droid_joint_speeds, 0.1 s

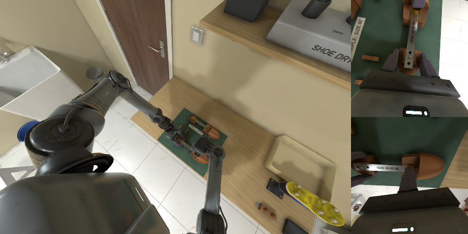R joints 19 -7 -35 69 -71 -84 -101, 383 44 69, 0 0 -100, 45 -89 0, 0. L joints 52 52 -116 92 -3 8 -139, 353 172 35, 15 -67 -73, -98 -22 0, 55. Torso joints 592. Base. Camera 198 46 902, 26 32 -91, 77 -64 0

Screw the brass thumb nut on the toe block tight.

[0.06, 0.03, -0.12, -0.04, -0.06, 0.09, -1.74, 1.00, 0.01, 0.01, 0.00, 0.01, -0.01, 0.00, 0.00, 0.52, -0.004, 0.000, 0.000, 0.00]
